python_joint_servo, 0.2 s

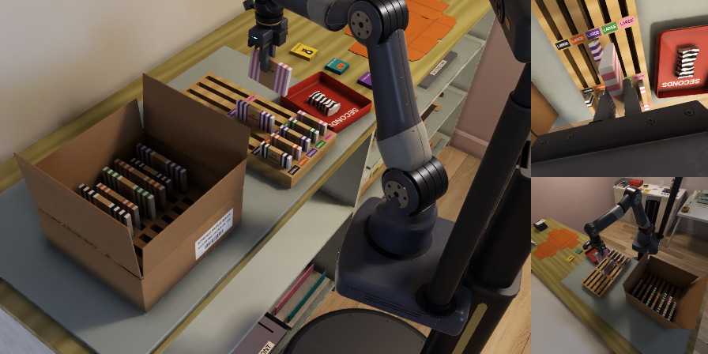R joints 29 36 61 -1 85 -15, 510 -249 223, -3 1 -100, -24 -97 0, 14. Torso joints 582. Base. Camera 66 1012 1121, 23 -68 -70, -93 -37 6
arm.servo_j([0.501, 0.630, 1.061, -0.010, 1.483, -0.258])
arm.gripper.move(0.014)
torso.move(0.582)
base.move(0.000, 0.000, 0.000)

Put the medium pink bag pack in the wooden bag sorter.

arm.servo_j([0.554, 0.696, 1.069, -0.016, 1.404, -0.309])
arm.gripper.move(0.010)
